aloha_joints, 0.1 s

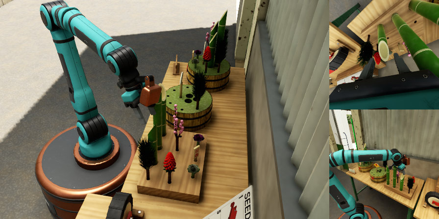R joints 47 -20 115 9 62 -21, 410 -331 291, 37 -20 -91, 48 88 0, 54. Camera 525 -1152 971, -5 79 -62, 100 6 0
[0.822, -0.347, 2.001, 0.156, 1.077, -0.372, 0.49]

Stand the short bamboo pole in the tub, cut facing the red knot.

[0.815, -0.334, 2.044, 0.158, 1.020, -0.375, 0.49]
